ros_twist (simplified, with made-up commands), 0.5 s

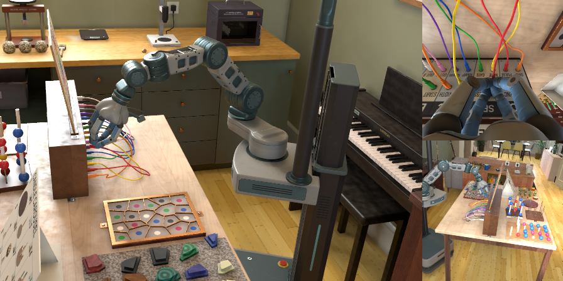R 614 274 143, 43 22 -88, 23 91 34, 0, tips 0 -10 159, 12 0 158, 0 5 156, -11 0 159. Base. Camera 37 1670 925, 12 -88 -45, -98 -17 7

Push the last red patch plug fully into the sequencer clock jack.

twist: {linear: {x: 0.013, y: 0.007, z: 0.004}, angular: {x: 0.00, y: 0.00, z: 0.00}}
gripper: {position: 0.000}
thumb: {thumb_x: 0.000, thumb_y: -0.006, thumb_z: 0.004}
index: {index_x: 0.011, index_y: 0.000, index_z: 0.009}
middle: {middle_x: 0.000, middle_y: 0.010, middle_z: 0.008}
ring: {ring_x: -0.010, ring_y: 0.000, ring_z: 0.008}
cmd_vel: {linear: {x: 0.000, y: 0.000}, angular: {z: 0.000}}
